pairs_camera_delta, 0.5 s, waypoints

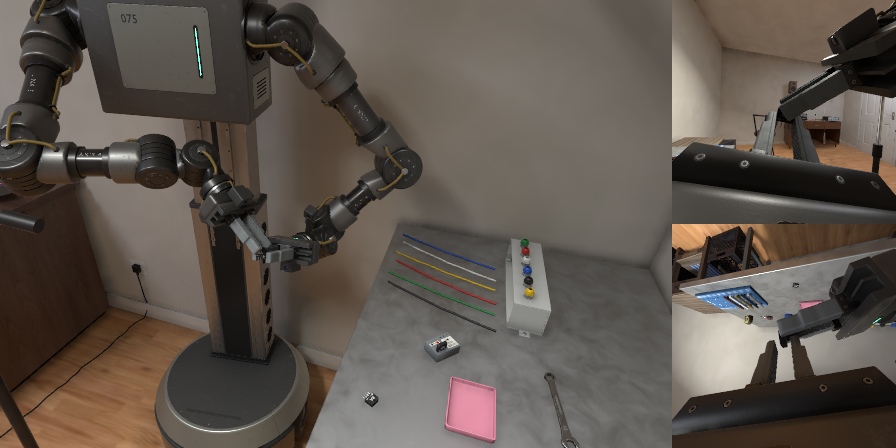R -147 40 826, 62 77 -16, 47 -19 86, 20. L -139 62 839, -46 7 -89, -89 -12 45, 22. Camera 727, 3 -86 -51

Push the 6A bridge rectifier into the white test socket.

R: position x=+1 y=+1 z=+0 grip=-20 | L: position x=+0 y=+0 z=+0 grip=-6
